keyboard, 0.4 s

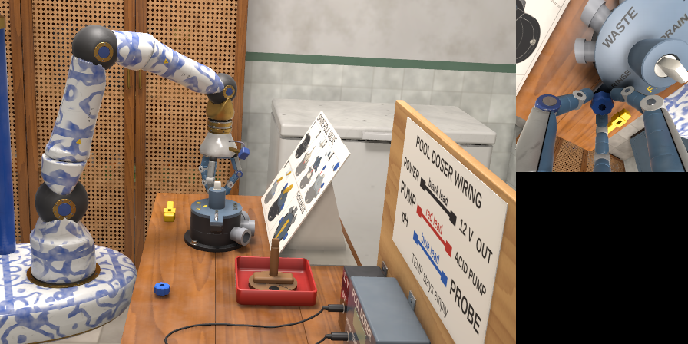R -71 566 1645, -1 100 0, -97 -1 -25, 29, tips 0 -22 146, 19 11 147, -20 12 147. Camera 1507, 2 30 95, 100 -6 0

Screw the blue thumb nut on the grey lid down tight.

> r1 x17 thumb 0 6 -3 index -7 -4 -4 middle 7 -4 -4
